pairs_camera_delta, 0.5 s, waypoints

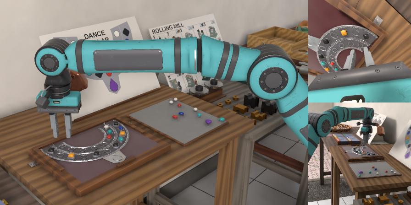R -259 85 1130, -1 91 42, -100 -2 2, 25. Camera 1450, 1 -90 -43

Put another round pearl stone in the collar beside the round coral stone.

position x=+141 y=-70 z=+121 rotation rx=+0.1 ry=+0.1 rz=-0.1
